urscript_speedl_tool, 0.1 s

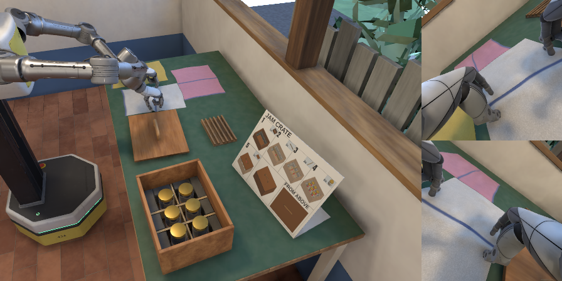R -279 1028 1370, -1 100 3, 97 0 26, 23, tips 14 23 134, 17 78 135, 7 47 80, -11 43 71. L -328 1029 1550, 1 100 -3, -96 0 -27, 24, tips 14 -22 134, 17 -78 135, 7 -47 80, -11 -44 72. Base. Camera 1046, 2 68 73, 100 -2 0

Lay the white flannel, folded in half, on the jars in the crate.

speedl(in_tool([0.005, -0.001, 0.007, 0.00, 0.00, 0.00]), a=5) # right
rq_move(198) # right
set_thumb([0.000, 0.000, 0.000]) # right
set_index([0.000, 0.000, 0.000]) # right
set_middle([0.000, 0.000, 0.000]) # right
set_ring([0.000, 0.000, 0.000]) # right
speedl(in_tool([-0.003, 0.000, 0.014, 0.00, 0.00, 0.00]), a=5) # left
rq_move(196) # left
set_thumb([0.000, 0.000, 0.000]) # left
set_index([0.000, 0.000, 0.000]) # left
set_middle([0.000, 0.000, 0.000]) # left
set_ring([0.000, 0.000, 0.000]) # left
set_base([0.000, 0.000, 0.00])
